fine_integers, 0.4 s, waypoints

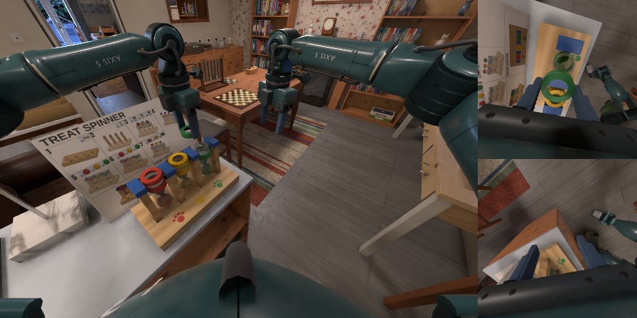R 566 -106 1081, 0 1 -100, -86 -51 0, 66. L 514 144 1094, 0 -2 -100, -64 -77 1, 52. Base. Camera 114 -2 1345, 74 0 -67, 0 -100 0
56604,-10607,108126,-27276,15476,135,6630,51379,14378,109361,29381,-10617,97,5233,0,0,0

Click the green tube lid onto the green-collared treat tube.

56497,-10415,108212,-27302,15492,96,6630,51283,14564,109400,29356,-10600,162,4265,493,-567,-183
